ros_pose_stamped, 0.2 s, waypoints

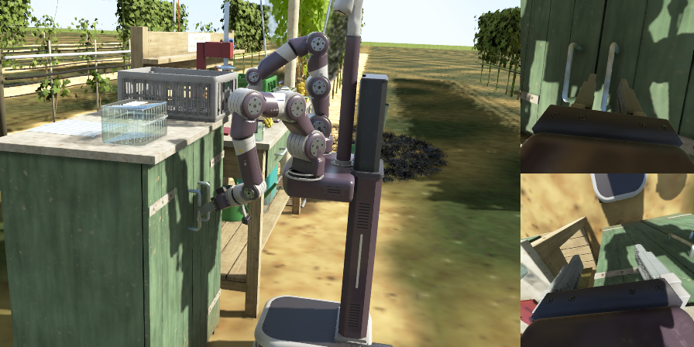R 317 -129 398, 0 0 -100, 0 100 0, 94. L 377 265 197, 79 -36 -50, 42 91 1, 40. Camera -126 1948 792, 18 -95 -26, -98 -20 4
right_pose: {position: {x: 0.3172, y: -0.1285, z: 0.3980}, orientation: {x: 0.000, y: 1.000, z: -0.002, w: 0.001}}
right_gripper: {position: 0.0940}
left_pose: {position: {x: 0.3771, y: 0.2647, z: 0.1973}, orientation: {x: 0.186, y: 0.846, z: -0.103, w: 0.490}}
left_gripper: {position: 0.0400}

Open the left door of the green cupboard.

right_pose: {position: {x: 0.3179, y: -0.1287, z: 0.3976}, orientation: {x: 0.000, y: 1.000, z: -0.002, w: 0.001}}
left_pose: {position: {x: 0.3994, y: 0.2552, z: 0.1851}, orientation: {x: 0.186, y: 0.846, z: -0.103, w: 0.490}}
left_gripper: {position: 0.0388}
